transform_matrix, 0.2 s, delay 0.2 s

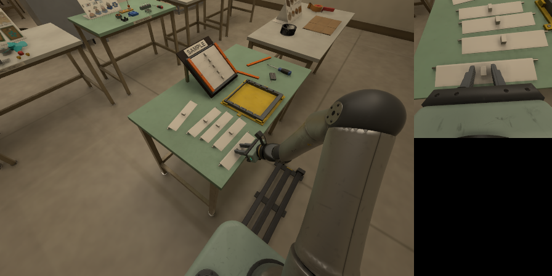R 429 353 24, 0 78 -62, 100 0 0, 36. Base. Camera -11 197 712, 45 38 -81, 64 -77 0
matrix: 0.003 1.000 0.001 0.429 0.621 -0.002 0.784 0.353 0.784 -0.002 -0.621 0.024; gripper: 0.036
base: 0.000 0.000 0.000

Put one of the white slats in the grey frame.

matrix: 0.007 1.000 -0.002 0.429 0.616 -0.002 0.788 0.353 0.788 -0.006 -0.616 0.024; gripper: 0.000
